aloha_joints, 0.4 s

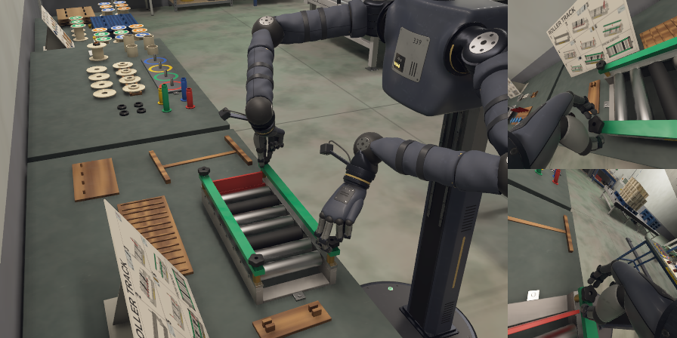R joints 84 21 -112 87 94 -102 -167, 459 -163 117, 0 0 -100, -58 -81 0, 40, tips 15 19 124, 23 74 125, 6 75 126, -10 40 66, -21 39 59. L joints 50 59 -79 125 23 -87 98, 459 261 117, 1 0 -100, -88 -48 -1, 40, tips 15 -19 125, 24 -74 125, 6 -74 126, -10 -40 66, -21 -39 60. Torso joints 828. Base. Camera 942 1092 830, -29 -82 -49, -94 35 -2
[0.880, 1.022, -1.373, 2.175, 0.403, -1.518, 1.718, 0.41, 0.015, -0.019, 0.125, 0.024, -0.074, 0.125, 0.006, -0.074, 0.126, -0.010, -0.040, 0.066, -0.021, -0.039, 0.060, 1.472, 0.360, -1.952, 1.511, 1.641, -1.782, -2.921, 0.42, 0.015, 0.019, 0.124, 0.023, 0.074, 0.125, 0.006, 0.075, 0.126, -0.010, 0.040, 0.066, -0.021, 0.039, 0.059, 0.828, 0.000, 0.000, 0.000]

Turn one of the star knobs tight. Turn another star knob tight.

[0.881, 1.019, -1.377, 2.169, 0.403, -1.515, 1.713, 0.42, 0.015, -0.019, 0.125, 0.024, -0.073, 0.125, 0.006, -0.074, 0.125, -0.010, -0.040, 0.066, -0.021, -0.039, 0.060, 1.471, 0.360, -1.951, 1.509, 1.643, -1.782, -2.918, 0.42, 0.015, 0.020, 0.125, 0.023, 0.074, 0.125, 0.006, 0.075, 0.126, -0.010, 0.040, 0.066, -0.022, 0.039, 0.060, 0.828, 0.000, 0.000, 0.000]
